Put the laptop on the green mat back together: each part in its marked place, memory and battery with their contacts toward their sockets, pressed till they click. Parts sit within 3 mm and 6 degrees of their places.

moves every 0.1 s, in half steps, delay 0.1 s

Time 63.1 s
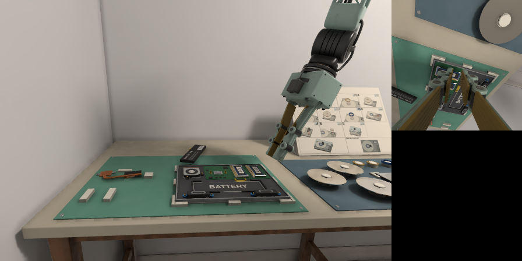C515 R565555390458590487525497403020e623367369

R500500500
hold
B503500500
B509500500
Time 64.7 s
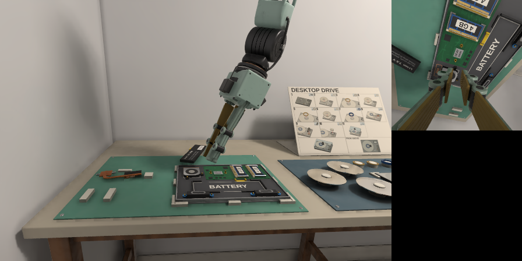C515 R509555386458590487525497403020e563367366

B568500500
B566500500
B562500500
B559500500
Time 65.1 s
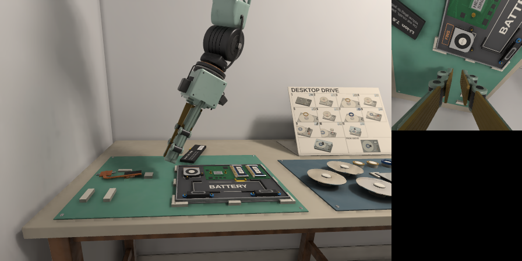C515 R480555385458590487525497403020e535367364

B555500500
B550500500
B544500500
B537500500
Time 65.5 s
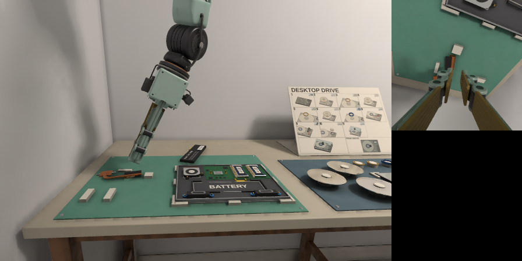C515 R457555384458590487525497403020e513367363

B530500500
B522499500
B515499500
hold
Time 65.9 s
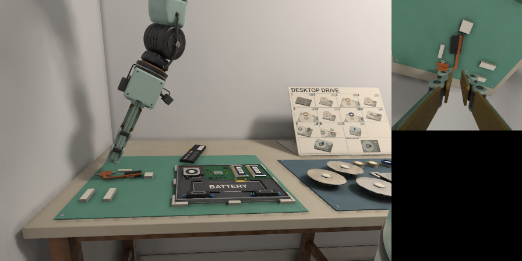C515 R445555383458590487525497403020e502367362

hold
hold
hold
hold
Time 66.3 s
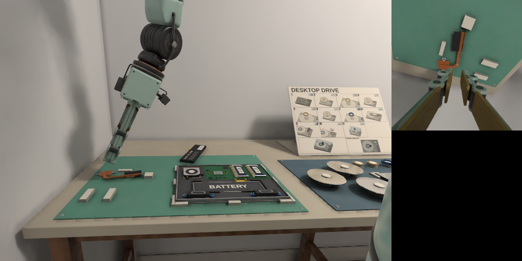C515 R445555383458590486525497403020e502367362

hold
R502508501
R502518501
R502536501
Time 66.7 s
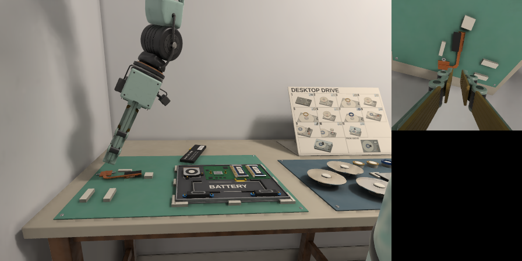C515 R445557383458590486525497403020e502369364

R504546500
R502544501
R501532498
R500522500
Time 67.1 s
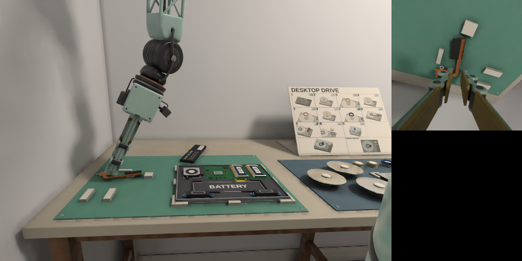C515 R445565383458590486526497403020e498376369

R502514501
R500506500
hold
hold
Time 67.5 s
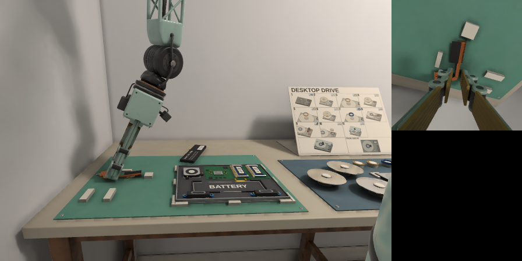C515 R445567383458590486525497403020e498377370

hold
R500500500500500500480
hold
hold
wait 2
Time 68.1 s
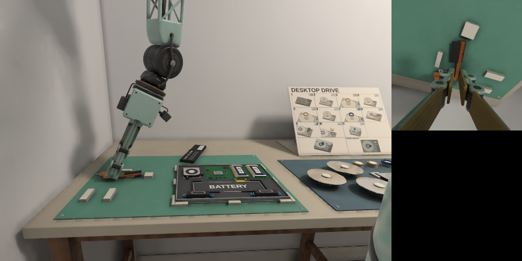C515 R445567383458590486525497403007e498377370

hold
R500496500
R500486500
R506468501499506497500
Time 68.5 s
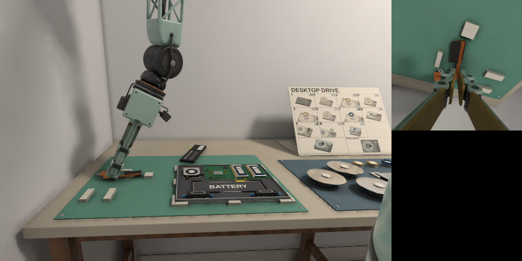C515 R445567383458590486525497403006e498376369

R512450502498516495500
R526448507495534488500
R542464511491558482500
R554484513491574479500
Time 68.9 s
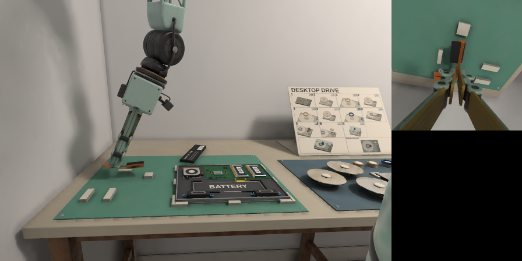C515 R449557384461592492506494400006e503366361

R560494514493584478500
R565502514494586477500
R564502511496586478500
R563504513498584478500
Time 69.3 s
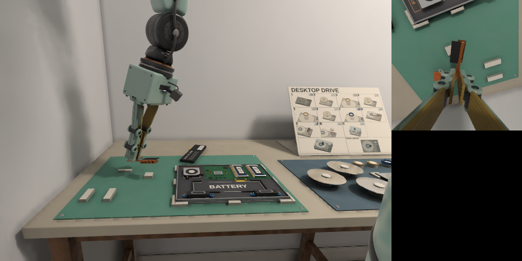C515 R462556387473596506447490416006e504360355

R564504511500584479500
R558504510500578482500
R544504507503560486500
R533502506504546488500
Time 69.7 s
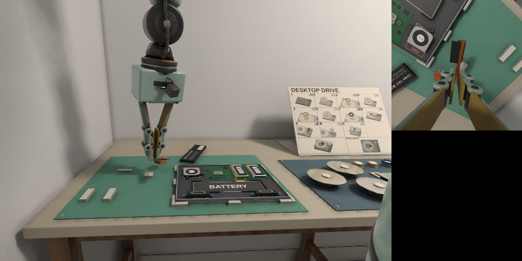C515 R475556390491598515408498460006e502359351

R528502506505540491500
R527502505504538493500
R534502509505550491500
R551502511507572488500
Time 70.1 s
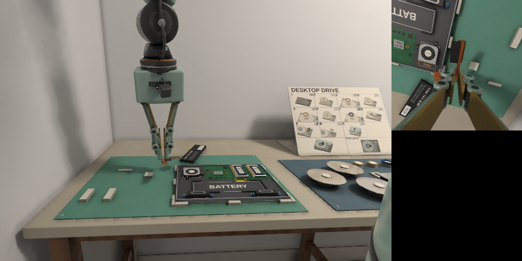C515 R481556391501598519401503490006e500360350

R560500514509584487500
R563500513514588487500
R563500513515590485500
R562500515517590484500
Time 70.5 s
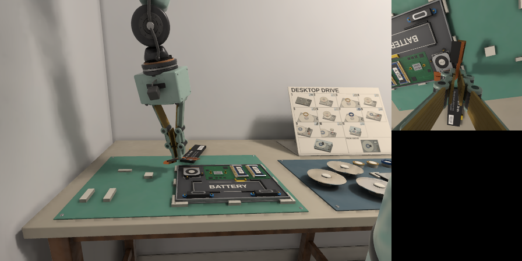C515 R494556394521596518414509550006e498362353

R560500514517588484500
R559500513519588485500
R555500511519580485500
R547502509516568486500
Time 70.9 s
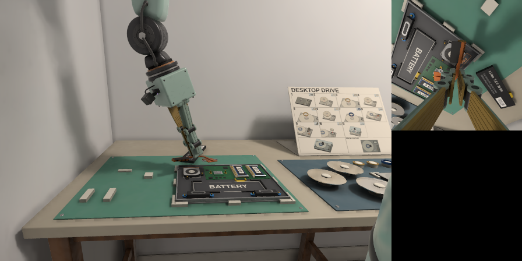C515 R507556397539591510464506593006e497368359

R532510508510548490500
R518522505506526494500
R506526501504510497500
R500518500503502499500
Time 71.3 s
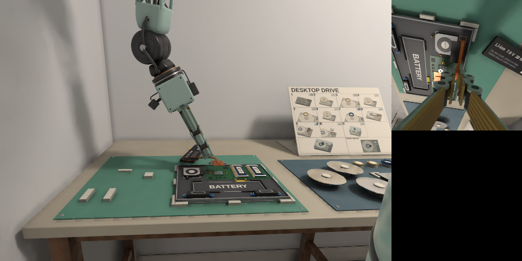C515 R513559398547588502495501600006e496373365

R500510500
hold
hold
hold
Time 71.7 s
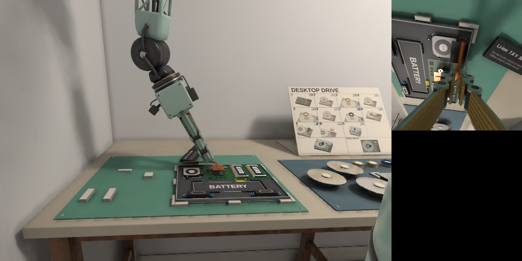C515 R513561398547588502495500600006e495374366

R501502503
R501506503
R502512501
R500516500
